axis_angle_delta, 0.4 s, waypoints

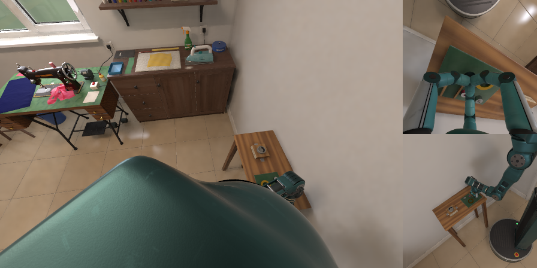R 404 -162 43, 11 12 -99, 60 78 17, 0, tips 0 -9 136, 8 5 136, -6 4 135. Base. Camera 80 47 847, 37 36 -85, 69 -72 0

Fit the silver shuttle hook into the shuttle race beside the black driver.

position: 3.2 2.7 1.3; rotation: 0.27 -0.34 -0.90 33.3; thumb: 0.0 0.7 -0.5; index: -1.1 -0.7 -0.9; middle: 1.0 -0.6 -0.8
base: 0.0 0.0 0.0
